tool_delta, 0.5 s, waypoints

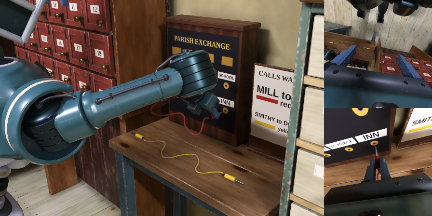R 155 462 1084, 52 72 46, 67 0 -75, 12. L -317 86 1084, 0 100 0, -66 0 75, 110. Base. Camera 594, -1 37 93, 100 3 0

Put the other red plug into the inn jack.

R521499519499500501488 L500500500500500500500
